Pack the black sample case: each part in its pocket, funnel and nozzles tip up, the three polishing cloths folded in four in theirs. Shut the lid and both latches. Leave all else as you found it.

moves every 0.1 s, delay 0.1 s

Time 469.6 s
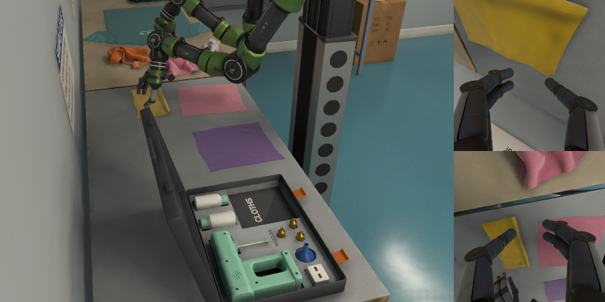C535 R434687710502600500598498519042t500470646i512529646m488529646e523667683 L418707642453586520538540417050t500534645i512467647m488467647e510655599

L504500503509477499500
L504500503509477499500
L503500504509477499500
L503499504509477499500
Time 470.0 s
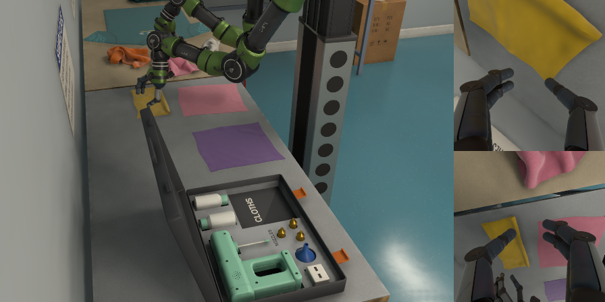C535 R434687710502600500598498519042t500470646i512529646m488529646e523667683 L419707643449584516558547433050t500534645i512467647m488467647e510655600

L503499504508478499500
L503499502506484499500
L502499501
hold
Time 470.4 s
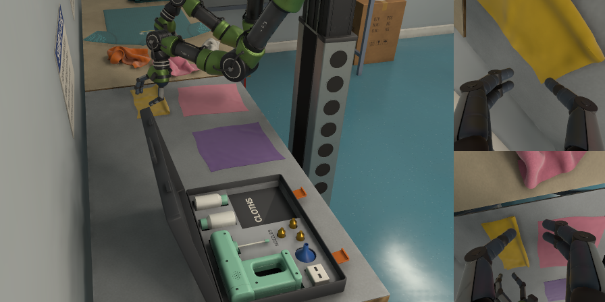C535 R434687710502600500598498519042t500470646i512529646m488529646e523667683 L419707644447584511571551451050t500534645i512467647m488467647e509654600

hold
hold
hold
L501499501503493500500
L502499503505485499500
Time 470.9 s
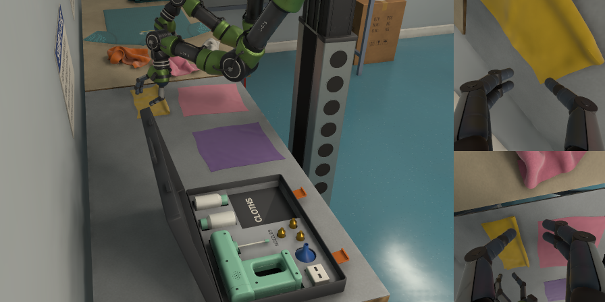C535 R434687710502600500598498519042t500470646i512529646m488529646e523667683 L419707645447584510572552453050t500534645i512467647m488467647e509654600

L502499504507479499500
L502499505508477498500
L502499505508477498500
L502499505508477498500
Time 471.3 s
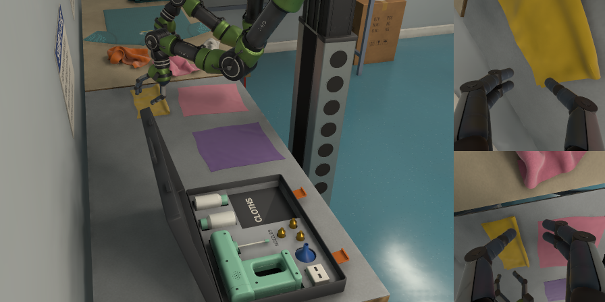C535 R434687710502600500598498519042t500470646i512529646m488529646e523667683 L419707646446584505581553474050t500534645i512467647m488467647e508653601

L502499505508476498500
L501499506508476498500
L501499506508476498500
L501499506508477497500
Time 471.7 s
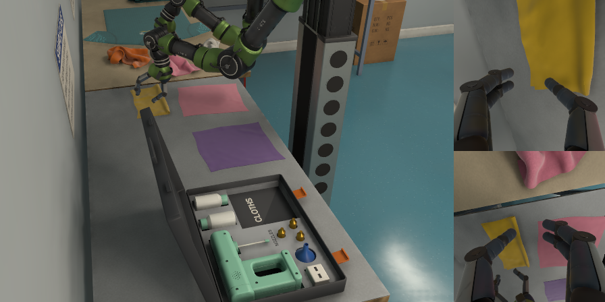C535 R434687710502600500598498519042t500470646i512529646m488529646e523667683 L419707648447585498585553501050t500534645i512467647m488467647e507652602

L501499506508477497500
L501499507508476497500
L501499507508476497500
L501499507508476497500
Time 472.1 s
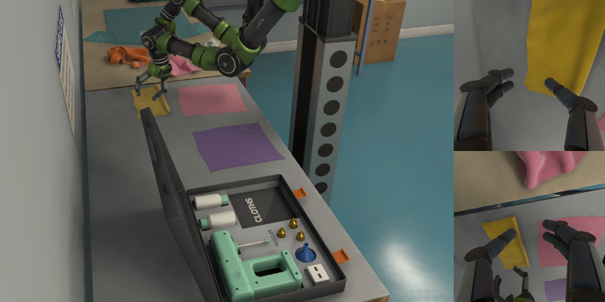C535 R434687710502600500598498519042t500470646i512529646m488529646e523667683 L419707650451587492583549527050t500534645i512467647m488467647e505651603

L501499507507477496500
L501499507507477496500
L501498507507476496500
L501498508508476496500
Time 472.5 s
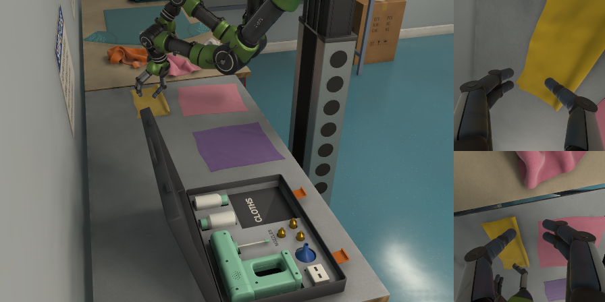C535 R434687710502600500598498519042t500470646i512529646m488529646e523667683 L419707652458590487574543551050t500534645i512467647m488467647e503649604

L501498508508476496500
L501498508507477496500
L501498508507477496500
L501498508507477496500
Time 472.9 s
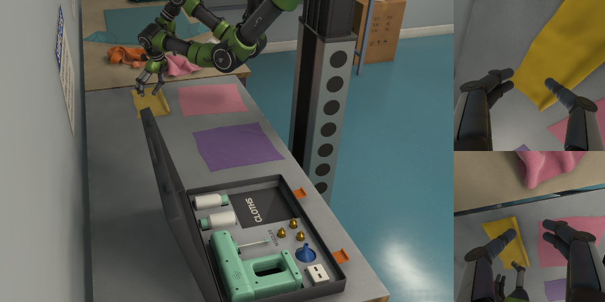C535 R434687710502600500598498519042t500470646i512529646m488529646e523667683 L419707655466593484559535572050t500534645i512467647m488467647e501648605

L500498508507476496500
L500498508508476496500
L500498508508476495500
L500498508508477495500
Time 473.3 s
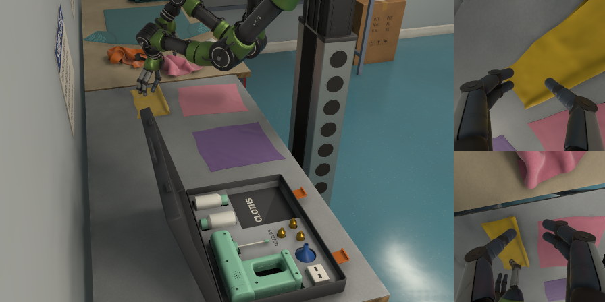C535 R434687710502600500598498519042t500470646i512529646m488529646e523667683 L419707658475595483539526588050t500534645i512467647m488467647e500647606

L500498508507477495500
L500498509507477495500
L500498509507477495500
L500499509508477495500
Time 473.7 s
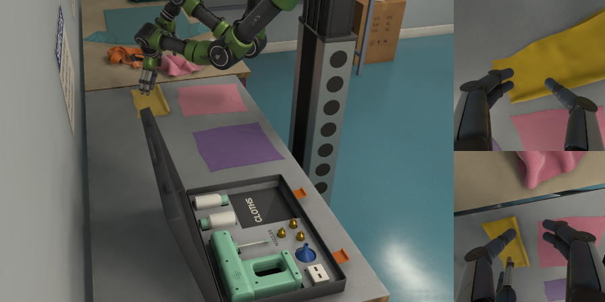C535 R434687710502600500598498519042t500470646i512529646m488529646e523667683 L419707661485598485517517597050t500534645i512467647m488467647e499646606

L500499508508477495500
L500499508508477495500
L499501507507478495500
L499503507507480495500
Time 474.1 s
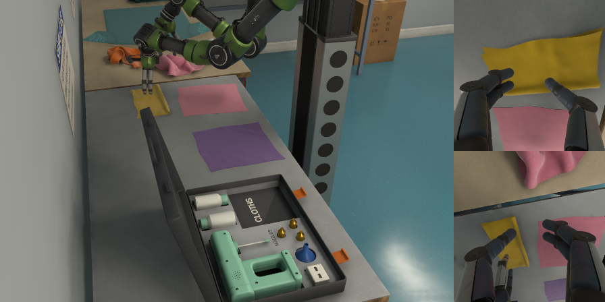C535 R434687710502600500598498519042t500470646i512529646m488529646e523667683 L419707664493599491492509599050t500534645i512467647m488467647e498645606

L499507506506483496500
L500511505505486496500
L500514503504489498500
L501517502502493498500
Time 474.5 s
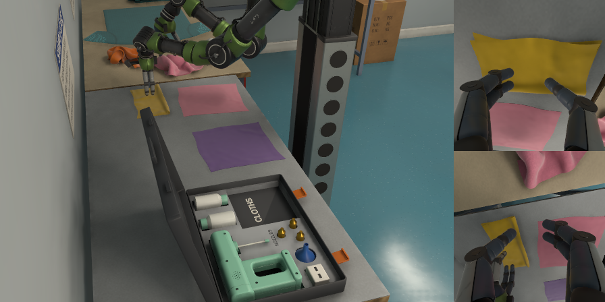C535 R434687710502600500598498519042t500470646i512529646m488529646e523667683 L418709666500600496474503596050t500534645i512467647m488467647e497645606

L501517500501496499500
L501515500501498500500
L501512499
L501508499
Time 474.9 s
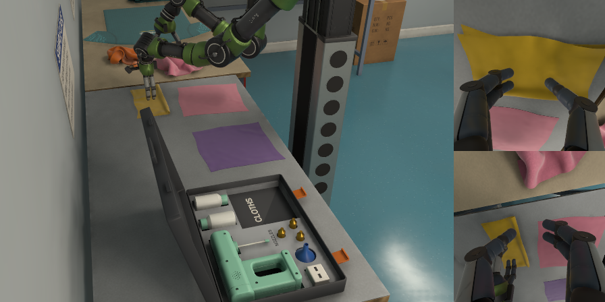C535 R434687710502600500598498519042t500470646i512529646m488529646e523667683 L418715666501600498469502595050t500534645i512467647m488467647e496644607

L501504499
hold
hold
hold
L501501500
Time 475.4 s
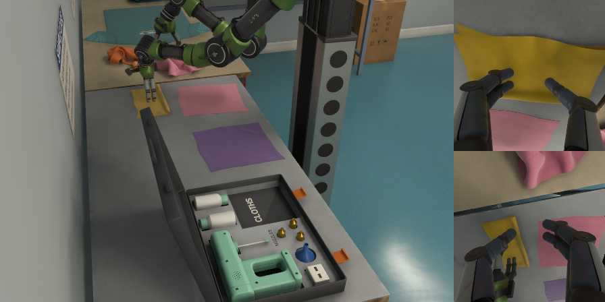C535 R434687710502600500598498519042t500470646i512529646m488529646e523667683 L418717666501600498469502595050t500534645i512467647m488467647e496644607

L501503500
L501505499
L501507499
L502509499
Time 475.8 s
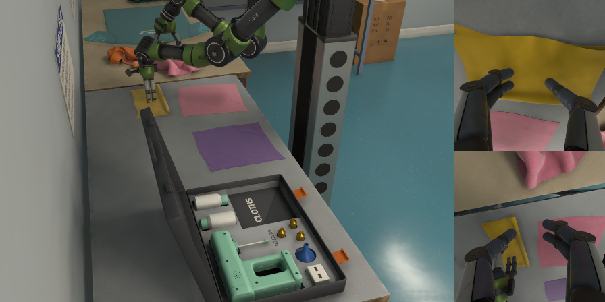C535 R434687710502600500598498519042t500470646i512529646m488529646e523667683 L418718666501600498469502595050t500534645i512467647m488467647e496643607

L502510499
L501508499
L501506499
hold
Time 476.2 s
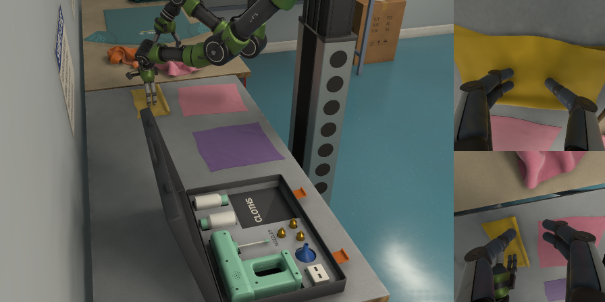C535 R434687710502600500598498519042t500470646i512529646m488529646e523667683 L418721666501600498469502595050t500534645i512467647m488467647e495643607

L501502499
hold
Lt500501501
Li500501500
hold
Lt500499501i500502500m500502500
Lt500491500i500510500m500510500
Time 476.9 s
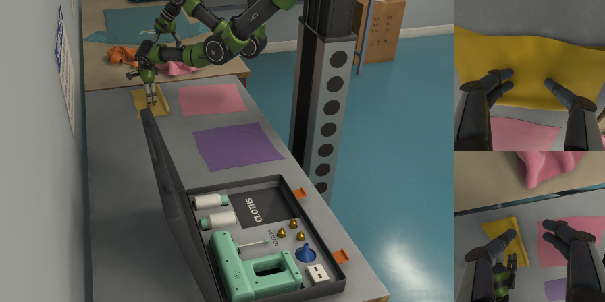C535 R434687710502600500598498519042t500470646i512529646m488529646e523667683 L418721667500600499469501595049t500533645i512467647m488467647e495642607

Lt500488500i500512500m500512500
Lt500488500i500512500m500512500
Lt500491498i500505499m500505499
Lt500481493i500513496m500513496
